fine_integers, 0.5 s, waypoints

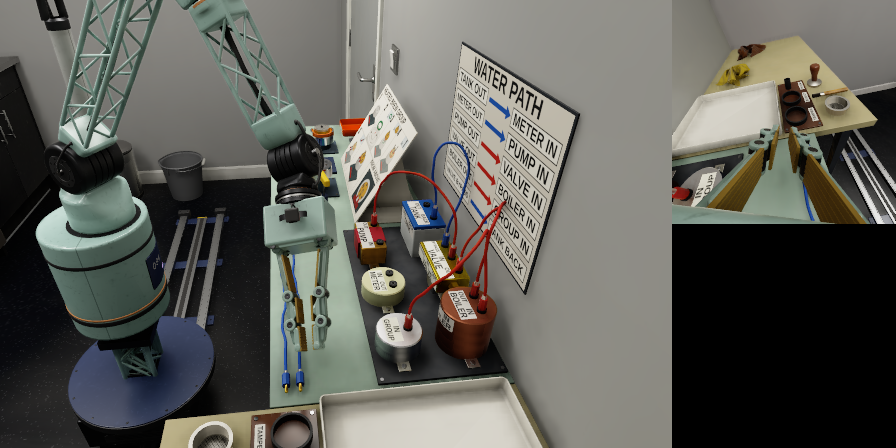R 574 -613 101, 0 -78 -63, -94 21 -26, 20. Camera 554 -1172 701, 10 83 -55, 99 -12 0
57386,-61276,10118,14151,-20095,9616,1979

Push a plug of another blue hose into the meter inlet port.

55707,-61141,7378,15450,-16424,9144,1979
